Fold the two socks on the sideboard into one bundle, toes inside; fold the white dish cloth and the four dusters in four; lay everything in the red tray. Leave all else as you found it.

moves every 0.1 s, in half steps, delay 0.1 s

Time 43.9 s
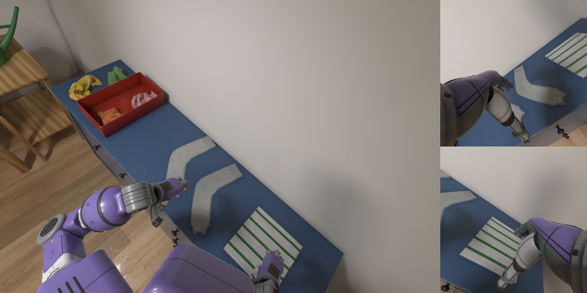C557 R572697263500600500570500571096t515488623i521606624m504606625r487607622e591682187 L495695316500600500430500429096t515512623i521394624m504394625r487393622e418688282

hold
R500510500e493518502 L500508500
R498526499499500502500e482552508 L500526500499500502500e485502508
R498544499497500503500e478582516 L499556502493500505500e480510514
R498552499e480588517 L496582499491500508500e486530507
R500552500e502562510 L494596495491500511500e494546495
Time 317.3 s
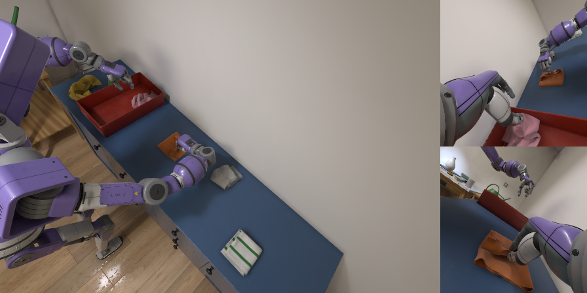C557 R492742401466588533438453562000t514537624i518552626m506545563r490543556e475696323 L424698452531595498405532504025t515481624i515425625m506457574r490460566e314667440

hold
hold
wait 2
R500500500498500499500t503515495i502485494m500500501r500500501
R500498500497500497500t502502498i499500499m500499505r500499504
R499496502497500497500t501488500i497517500m500501507r500499505
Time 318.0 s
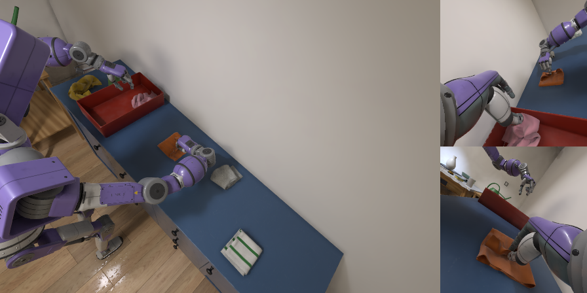C557 R492742400467589533437454563000t514537624i519552626m506545563r490543556e475696323 L424699452531595498405532504025t515481624i515425625m506457574r490460566e314667441

R499496502497500497500t500483500i494522500m500499509r500497507
R500498500495500496500t500482501i496522500m500499507r500498507e505490497
R500498500t500491500i498511499m500499504r500499505e505490497
R499496502498500496500
R499496502497500497500i501500500
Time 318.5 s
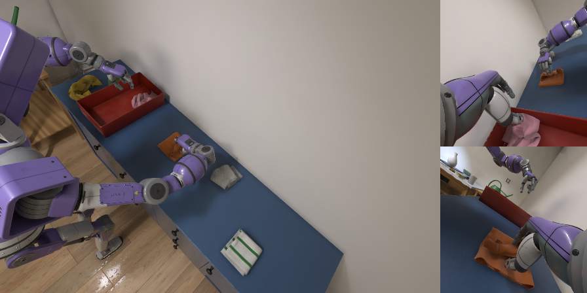C557 R492742401470591530436458564025t515519624i515575625m506543574r490540566e476694321 L424698452532595498405532504025t515481624i515425625m506457574r490460566e314666440

R500496500495500496500i500499500
R500496500
R500496500497500497500
R499496502497500497500
hold
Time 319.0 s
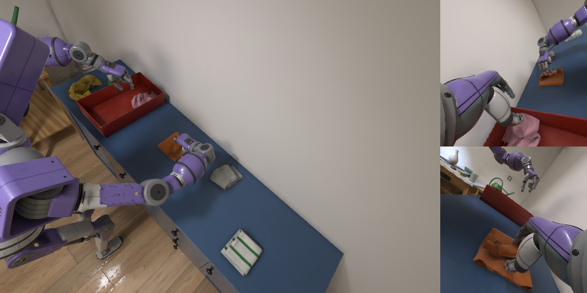C557 R492741401473592527435462565025t515519624i515574625m506543574r490540566e477694320 L424699452531595498405532504025t515481624i515425625m506457574r490460566e314666440

hold
hold
Rt500499500i500501500
R499498502497500497500t500493500i500507500
R499498502495500496500t500488500i500513500
R499496502497500495500t500487500i500513500
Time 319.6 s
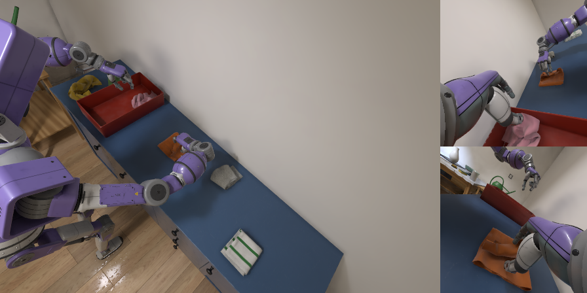C557 R492740401474593525434464566030t515515624i515578625m506543574r490540566e477693320 L424698452531595498405532504025t515481624i515425625m506457574r490460566e314666440

R499498502497500495500
R499498502497500497500
R499496502497500497500
R497496503495500496500
R499496502495500496500
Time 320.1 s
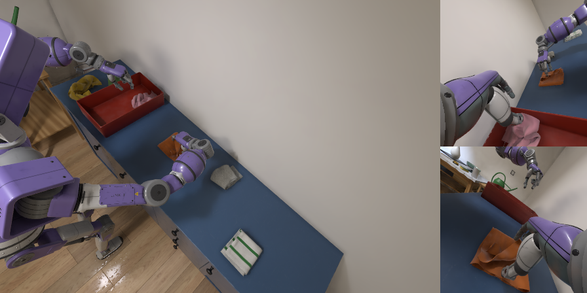C557 R491740401478595522433469567046t515504624i515589625m506543574r490540566e478693320 L424699452531595498405532504025t515481624i515425625m506457574r490460566e314666440

R499498502495500496500
R499498502495500496500
hold
hold
hold
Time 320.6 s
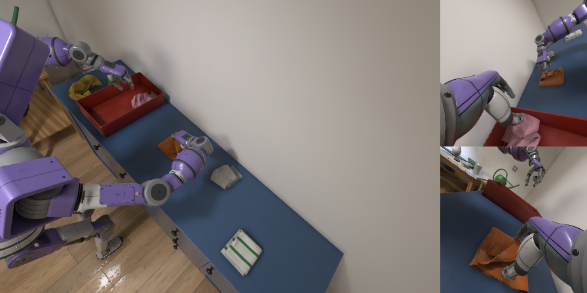C557 R491739401481596519432473568047t515504624i515589625m506543574r490540566e478692320 L424699452531595498405532504025t515481624i515425625m506457574r490460566e314666440

R496494510494500492500
R493490518486500485500
R490488521483500483500
R492490522483500483500
R492490522483500483500
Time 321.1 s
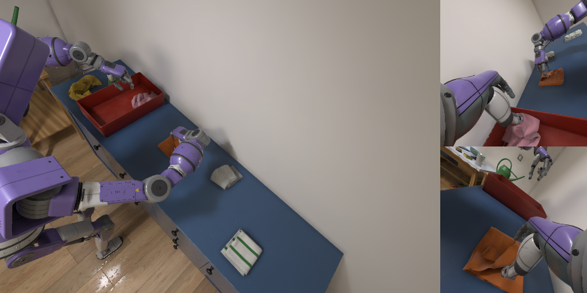C557 R490737405492599508429489570047t515504624i515589625m506543574r490540566e479688323 L424699452531595498405532504025t515481624i515425625m506457574r490460566e314666440

R491490519483500483500
R497496516485500484500
R501506514486500488500
R504510514488500490500
R505510512491500489500
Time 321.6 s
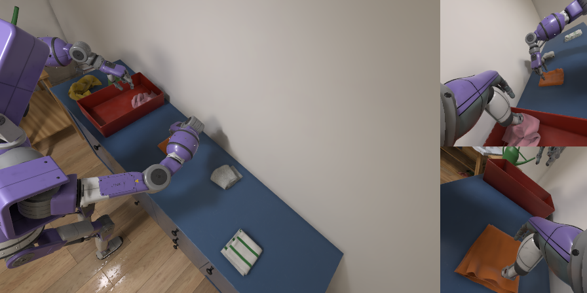C557 R490737409505600494429508570047t515504624i515589625m506543574r490540566e477684331 L424699452531595498405531504025t515481624i515425625m506457574r490460566e314666440

R505510512491500489500
R506510511491500489500
R509506502494500492500
R511506494
R512506489498500499500
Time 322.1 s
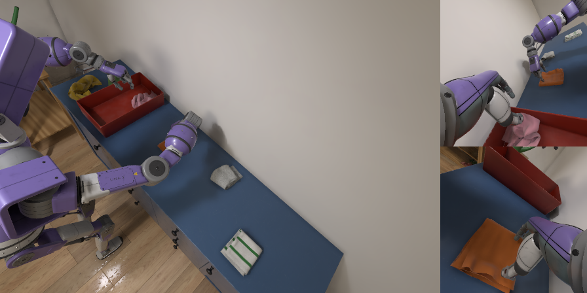C557 R492739410513598487430518569047t515504624i515589625m506543574r490540566e476683336 L424699452531595498405532504025t515481624i515425625m506457574r490460566e314666440

R513506488
R513506488498500499500
R510506488
R512504486
R515502486
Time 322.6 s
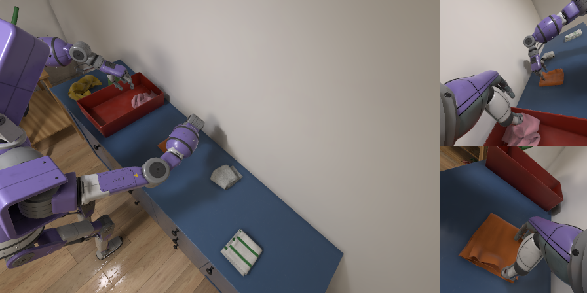C557 R495741407514598486430519569047t515504624i515589625m506543574r490540566e476683334 L424699452531595498405532504025t515481624i515425625m506457574r490460566e314666440

R515500486
R513500488
R515500486
R515500486
R515500486
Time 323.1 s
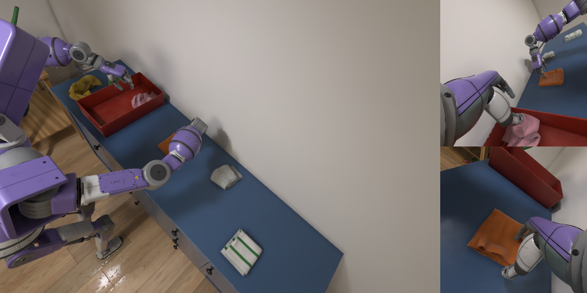C557 R500741403514598487430519569047t515504624i515589625m506543574r490540566e477683332 L424699452531595498405532504025t515481624i515425625m506457574r490460566e314666440

R513500488
R509500492
hold
hold
hold
R504480493502502501500t500507500i500493500e510488488 L516506490500508506500t500499500
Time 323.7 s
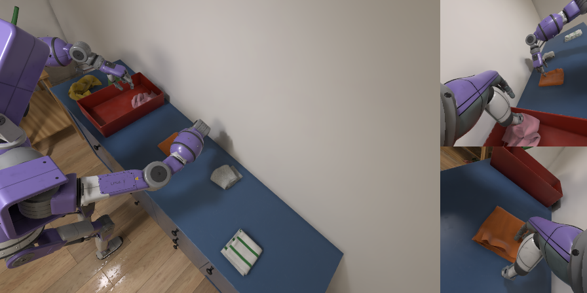C557 R501741401513598487430519569047t515504624i515589625m506543574r490540566e478683331 L424699452531595498405532504025t515481624i515425625m506457574r490460566e314666440

R507462485505504504500t500512500i500487500e518482473 L535510480502514510500t500495500i500505500m500500499r500500499
R510456482506504505500t500513500i500487500 L544510474502516510500t500498500i500501500m500500501r500500501
R509458481505506507500t500502500i500498500 L544512474501516508500t500498500i500502500m500499500r500499500e553498512
R507458477508512507500t501506500i501494500m500500499r500500499 L545516473502518507500t500501500m500500501r500500501
R508462470510520506500t500501500i500498500m500500501r499500500 L547520470503518508500
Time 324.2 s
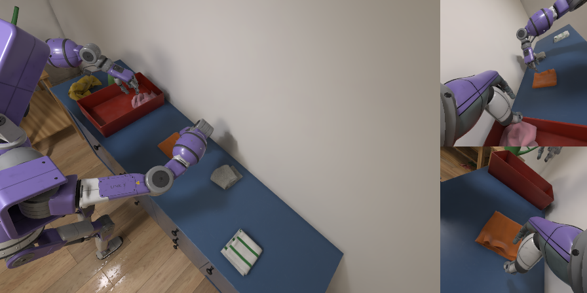C557 R503732398510599490432514572029t515516624i515577625m506543574r490540566e481679325 L432701447525597496404525516022t515478624i515427625m506456574r490460566e325667443

R507464464512524508500t500503500r500500501 L551522465502518507500
R507464461513524509500t500502500i500497500m500500501r500500501 L553522464503520505500
R505464464513522509500t501509499i501490499m500500497r500500498 L550522467503518505500
R506464466512524508500t500502500i500498500m500500499r500500499 L550522467502518507500
R506464466512524508500t500499500i500503500 L549522465503520508500
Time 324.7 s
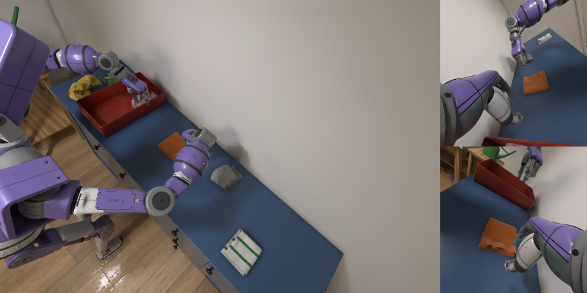C557 R505722389502600500448501586022t515520624i515571625m506543574r490540566e485679306 L445707438517598494407518533022t515479624i515428625m506457575r490460566e342669444

R506466463513524509500m500500502r500500501 L551522465505520507500e569500488
R506464463513522509500 L551522465503518505500e568500485
R506466466513522506500 L549524465503518505500e567504481
R502472473512520505500 L544530467503516505500
R501480480509516502500 L539536470502514504500
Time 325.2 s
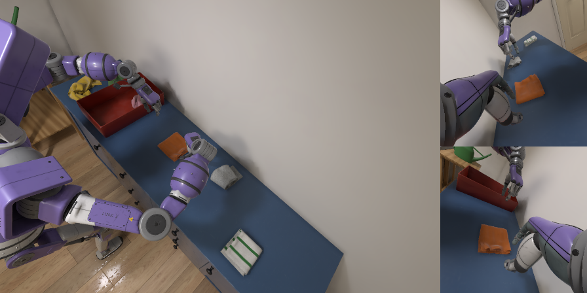C557 R506711379497599513471486595024t515519624i515574625m506543575r490540566e484677285 L460714428509599495415511551022t515479624i515428625m506457575r490460566e365671439

R500484482507514504500 L536540473502512501500
R500484482507512504500 L538540472502512501500
R500484482509512502500 L538540472503512503500
R502484483507514501500 L535538472503512503500
R500482484507514501500 L536540470503512503500
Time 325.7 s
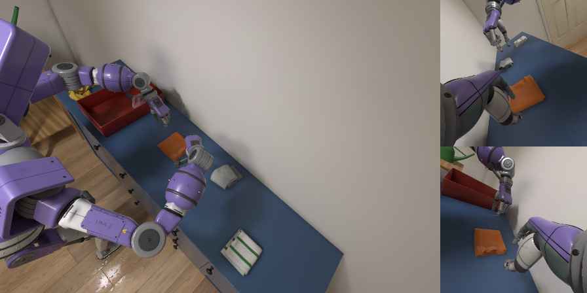C557 R506707375496598520482479596024t515519624i515574625m506543575r490540566e482675277 L469724421506600495421508560022t515479624i515428625m506457575r490460566e376675433

R497484485507512501500 L534538474503510503500
R499490489506508502500 L524534481502508501500
L512528492
R500502500500500500500 L507526495
L505526497501500498500
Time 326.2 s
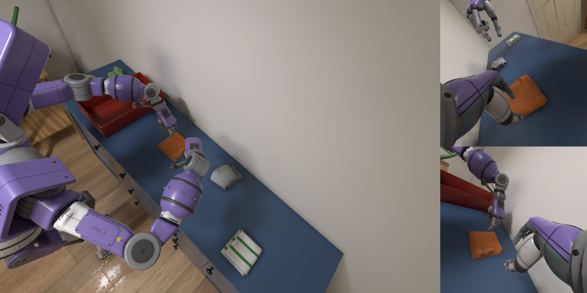C557 R506703372497597526491474596024t515519624i515574625m506543575r490540566e480672271 L476733415504600496426505567022t515479624i515428625m506457575r490460566e387680424

R500500500 L505526497501502498500
L505524497
L503514497
hold
L500500500
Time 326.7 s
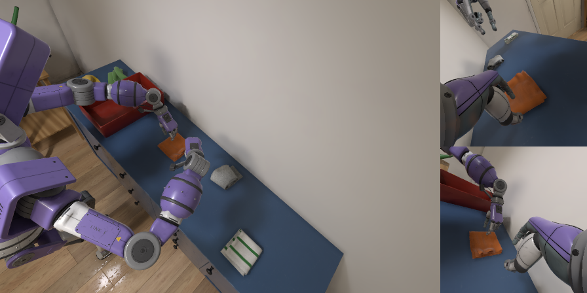C557 R506704372498597525491474596024t515519624i515574625m506543575r490540566e480672271 L477740414504600496427506568022t515479624i515428625m506457575r490460566e389683422

hold
L500500500
L500508500
L500516500
L500520500
L500518500
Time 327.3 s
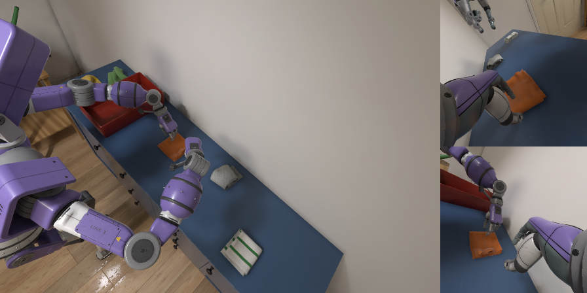C557 R506704372498597525491474596024t515519624i515574625m506543575r490540566e480672271 L477741414504600496426505568022t515479624i515428625m506457575r490460566e389683421

L500514500
L502510501
L502510501
L500508500
hold
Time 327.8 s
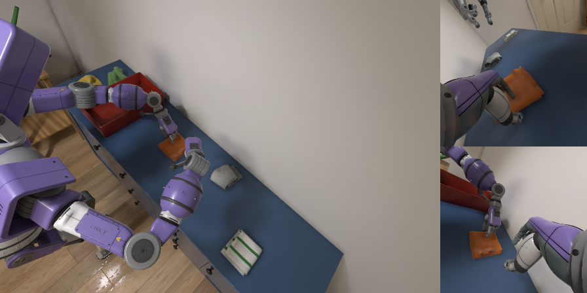C557 R506704372498597525491474596024t515519624i515574625m506543575r490540566e480672271 L478745414504600496426506568022t515479624i515428625m506457575r490460566e390685419

Lt500499500
hold
Li500499500
hold
Lt500498500i500502500
Lt500495500i500504500
hold
L500504500i500504500
Lt500496500i500504500
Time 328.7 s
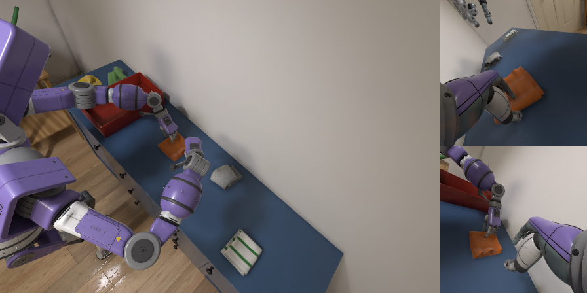C557 R506704372498597525491474596024t515519624i515574625m506543575r490540566e480672271 L478745414504600497426505568017t515475624i515430625m506457575r490460566e390685419

Li500504500
Lt500496500i500505500
Lt500496500i500505500
Lt500496500i500505500
Lt499496500i500506500
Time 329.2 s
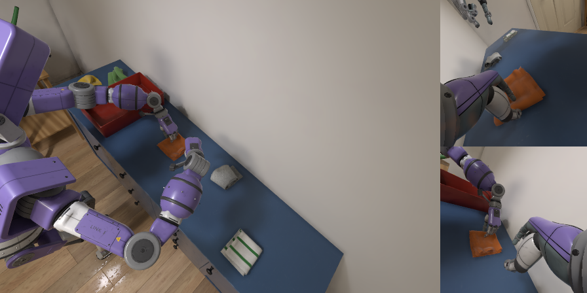C557 R506704372498597525491474596024t515519624i515574625m506543575r490540566e480672271 L478745414504600496426506568010t515471624i515435626m506457575r490460566e390685419

Lt500496500i501506500
Lt500496500i501507500
Lt500495500i501508499
Lt500494500i500504499
Lt500493500i500503499
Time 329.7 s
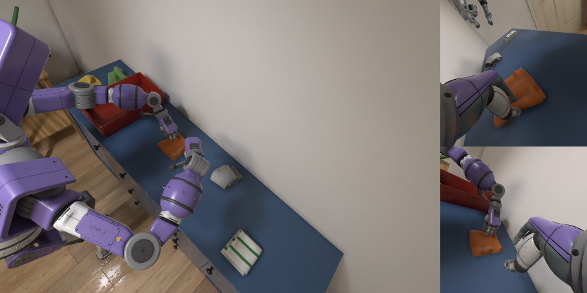C557 R506704372498597525491474596024t515519624i515574625m506543575r490540566e480672271 L478745414505600496426506568004t515468625i516440627m506457575r490460566e390685419

Lt500492499
Lt501494498i501505499
Lt501490497i502511498m500500498r500500498
Lt501487496i502515496m500500497r500500497
Lm500500497
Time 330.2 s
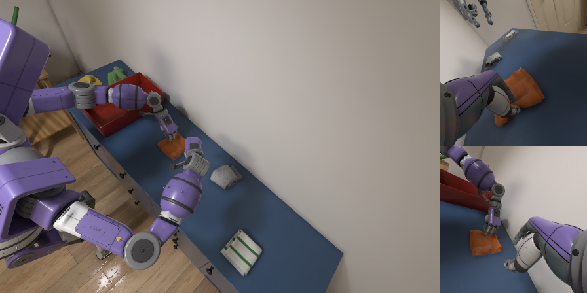C557 R506704372498597525491474596024t515519624i515574625m506543575r490540566e480672271 L478745414505600496426506568000t514463625i516444626m506457573r490460565e390685419

Lt502487496m500500497r500500497
Lm500500497r500500497
Lm500500497
L497506500m500500497r500500497
Li502511496m500500497
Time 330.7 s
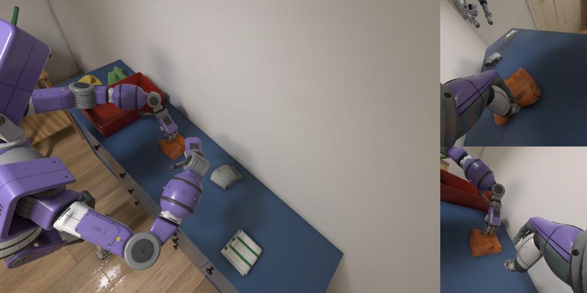C557 R506704372498597525491474596024t515519624i515574625m506543575r490540566e480672271 L478745414505600496426506568000t515461624i516445626m506456569r490460561e390685419

Lm500500497r500499497
Lm500500497r500499497
Lm500500497
L496506502r500499498
Lm500499498e500494506
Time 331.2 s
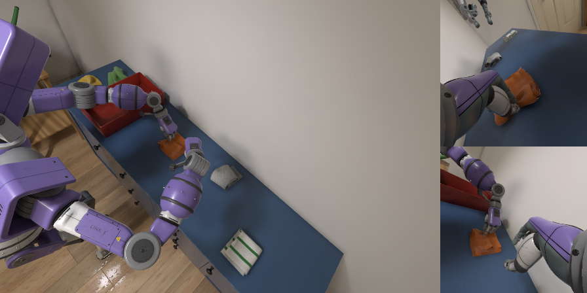C557 R506704372498597525491474596024t515519624i515574625m506543575r490540566e480672271 L478745414505600496426506568000t515461624i516445626m506456564r490459557e390685419

Lr500498499
hold
hold
L497506503
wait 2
L496506502
hold
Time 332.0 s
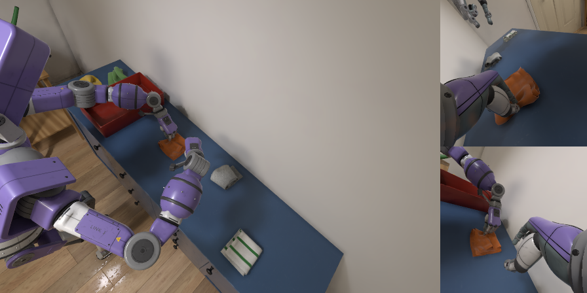C557 R506704372498597525491474596024t515519624i515574625m506543575r490540566e480672271 L477745414505600496427506568000t515461624i516445626m506455563r490457556e389684420

hold
hold
L499498502t502484494i503516493r500500501
L499490502t502480492i503520491
L500482500i503520491
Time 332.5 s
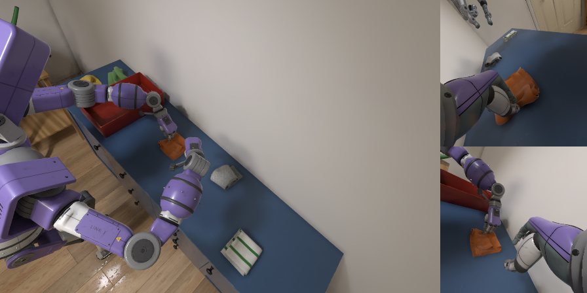C557 R506704372498597525491474596024t515519624i515574625m506543575r490540566e480672271 L477744415504600496426506568000t516460624i518446626m506455563r490457556e389684421

L501478498i502520491
L503476497r500500499
L503476497
L503476497
L501478498
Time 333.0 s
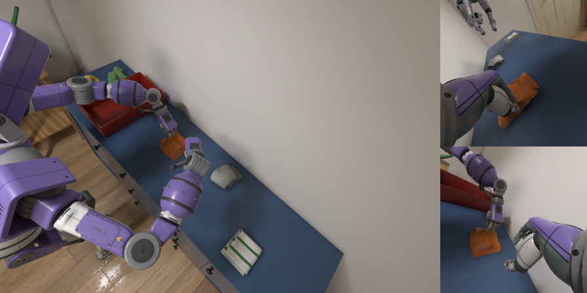C557 R506704372498597525491474596024t515519624i515574625m506543575r490540566e480672271 L477738414504600497427505568000t514460624i516446625m506455563r490457556e388682422

L501486498
hold
hold
hold
hold
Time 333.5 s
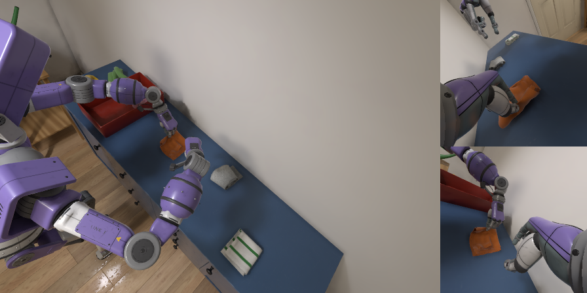C557 R506704372498597525491474596024t515519624i515574625m506543575r490540566e480672271 L478736414504600496426505568000t514460624i516446625m506455563r490457556e388680423

hold
hold
hold
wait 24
L504484495
L508468491
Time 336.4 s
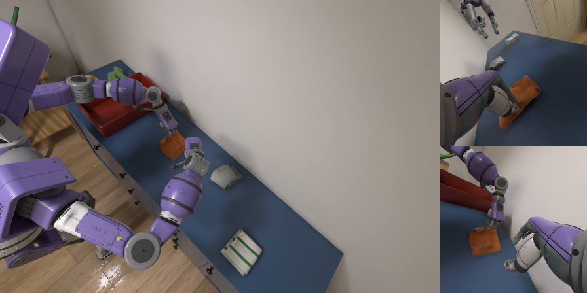C557 R506704372498597525491474596024t515519624i515574625m506543575r490540566e480672271 L478736414504600496426505568000t514460624i516446625m506455563r490457556e388680423

L510460488
L509462487
L510462488
L509462489
L505464491
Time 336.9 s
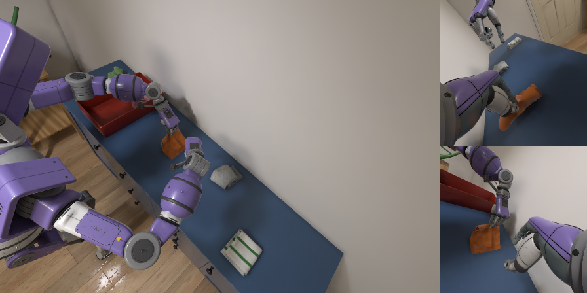C557 R506704372498597525491474596024t515519624i515574625m506543575r490540566e480672271 L480726411504600497426505568000t514460624i516446625m506455563r490457556e390676423

L501464496500498503500
L498466499500496503500
L497466497e494476510
L497466497500496500500
L498466499
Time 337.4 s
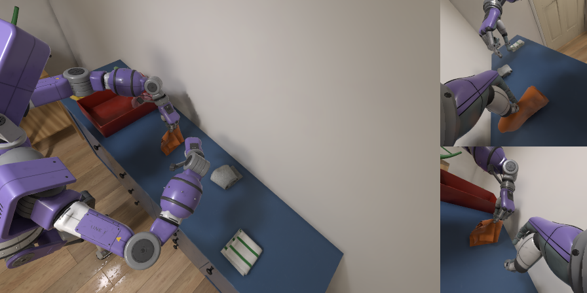C557 R506704372498597525491474596024t515519624i515574625m506543575r490540566e480672271 L480717410503600497425504566000t514460624i516446625m506455563r490457556e390670424

L498464499502496501500
L498468499
L498480499
hold
hold
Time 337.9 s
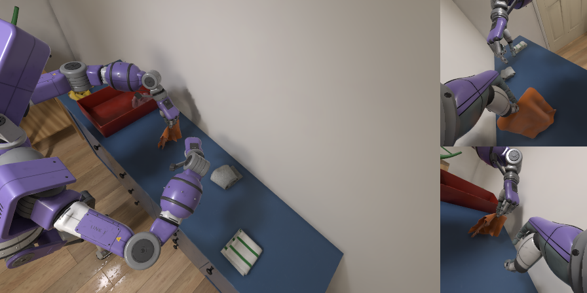C557 R506704372498597525491474596024t515519624i515574625m506543575r490540566e480672271 L480709409503600498423503564000t514460624i516446625m506455563r490457556e389666426

hold
hold
hold
hold
hold
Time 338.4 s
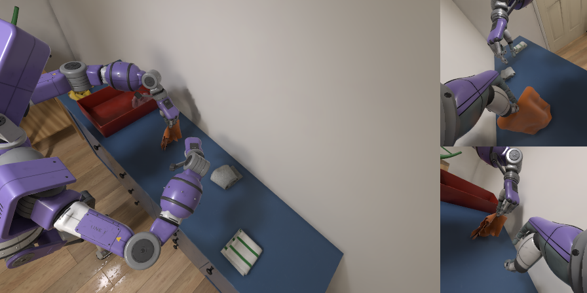C557 R506704372498597525491474596024t515519624i515574625m506543575r490540566e480672271 L480709409503600498423504564000t514460624i516446625m506455563r490457556e389666426

hold
hold
hold
hold
hold
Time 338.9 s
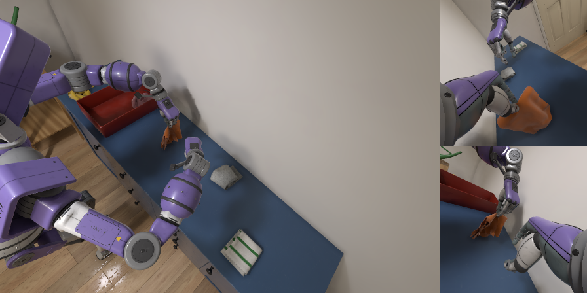C557 R506704372498597525491474596024t515519624i515574625m506543575r490540566e480672271 L480709409503600498423504564000t514460624i516446625m506455563r490457556e389666426

hold
hold
hold
hold
hold
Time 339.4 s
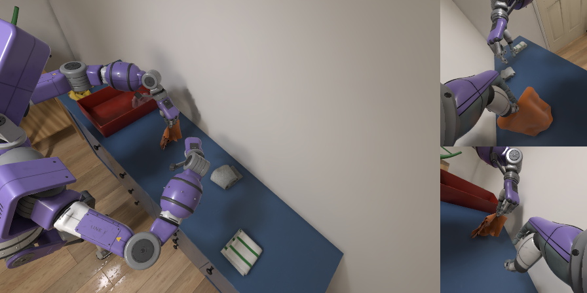C557 R506704372498597525491474596024t515519624i515574625m506543575r490540566e480672271 L480709409503600498423504564000t514460624i516446625m506455563r490457556e389666426

hold
hold
hold
hold
L488486505500494500500
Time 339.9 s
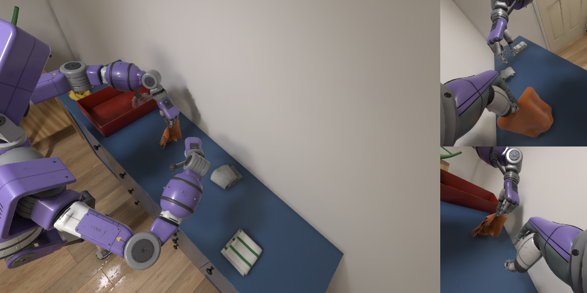C557 R506704372498597525491474596024t515519624i515574625m506543575r490540566e480672271 L480709409503600498423504564000t514460624i516446625m506455563r490457556e389666426

L475472513502488501500
L469466518502486501500
L470470516500486503500
L471468515500486503500e463472524
L471468515500486503500
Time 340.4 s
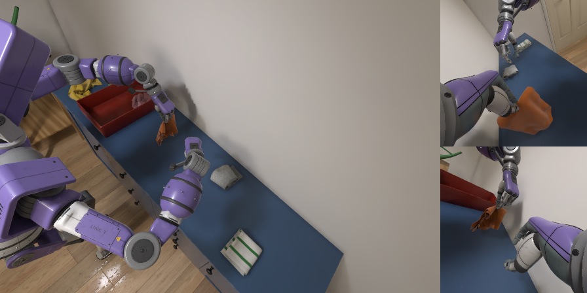C557 R506704372498597525491474596024t515519624i515574625m506543575r490540566e480672271 L474702412502600499418502556000t514460624i516446625m506455563r490457556e382662432

R500500500 L470468516500486503500
L470468516502486501500
L471468515502486501500
L468470515500486503500
L459474517500482503500
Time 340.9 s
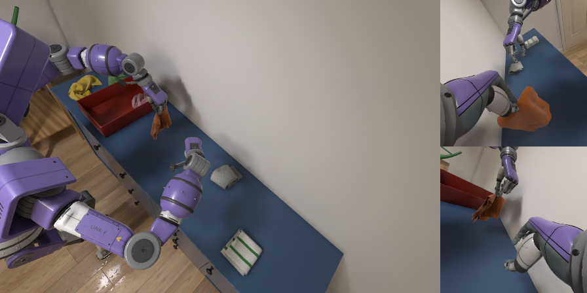C557 R506704372498597525491474596024t515519624i515574625m506543575r490540566e480672271 L466694416500600500411500545000t514460624i516446625m506455563r490457556e373656437

L446480519500476503500
L443484520500472503500
L443484520500472503500
L443484520500474503500e441478513
L442484518499474504500e441478510
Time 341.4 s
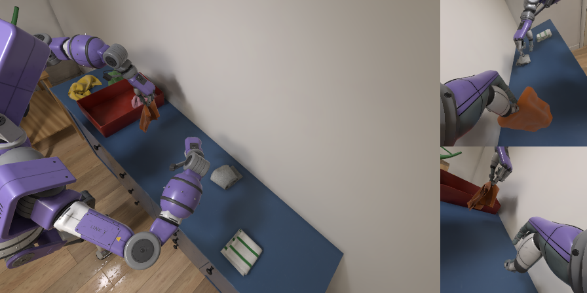C557 R506704372498597525491474596024t515519624i515574625m506543575r490540566e480672271 L452688421498600500403498524000t514459624i516446625m506455563r490457556e358651442

L442484518499474504500e447482507
L443484520502472504500
L442484521502472504500
L442484518499472504500
L445492518499474504500
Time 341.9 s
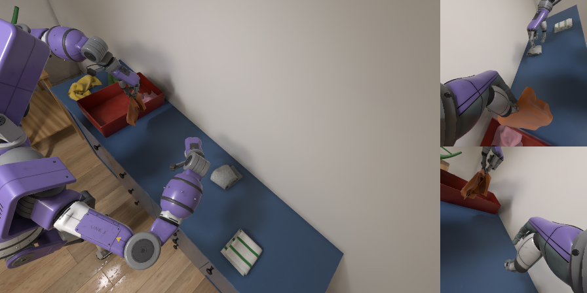C557 R506704372498597525491474596024t515519624i515574625m506543575r490540566e480672271 L436684427496600500400496498000t514459624i516446625m506455563r490457556e342647444

L449500516499476504500
L453504515499478504500
L452504516499478504500
L452504516499478504500e457498495
L450504515499478504500e458496493
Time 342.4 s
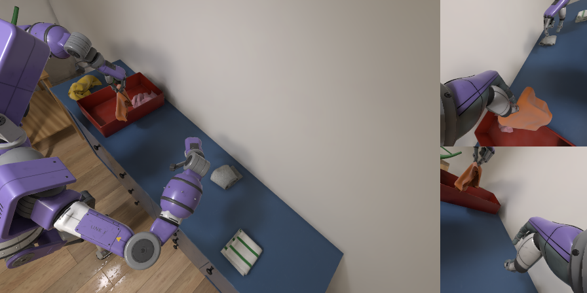C557 R506704372498597525491474596024t515519624i515574625m506543575r490540566e480672271 L421683431493600497404492473000t514459624i516446625m506455563r490457555e327646443

L451502513499478504500e458500493
L450502515499478504500e463500491
L452504516498476506500
L452504516499476504500
L450506515499478504500
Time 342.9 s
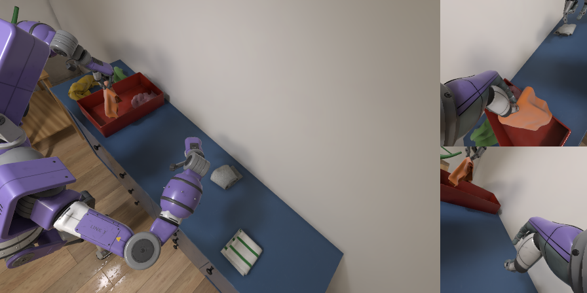C557 R506703372498597525491474596024t515519624i515574625m506543575r490540566e480672271 L408684435490599494411489455000t514459624i516446625m506455563r490457555e318646441

L453504515499478504500
L462512510499482504500
L473522503497486503500
L479526500497488503500
L479526500499490502500
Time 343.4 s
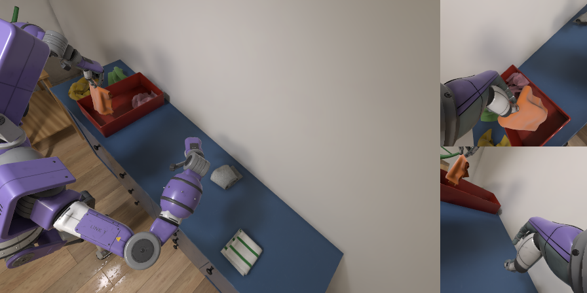C557 R506704372498597525491474596024t515519624i515574625m506543575r490540566e480672271 L397688438489599490422485439000t514459624i516446625m506455563r490457556e309650438

L477526502500490503500
L477526502500488503500
L479526500499488502500
L479526500497490503500
L487526499499492502500
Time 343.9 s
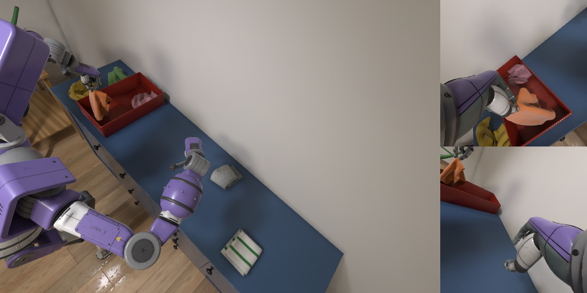C557 R506704372498597525491474596024t515519624i515574625m506543575r490540566e480672271 L391694438488599488429483432000t514459624i516446625m506455563r490457555e305652437

L496528499
L498530499500498500500
L498530499500498500500
L497530500500498500500
L497530500500498500500
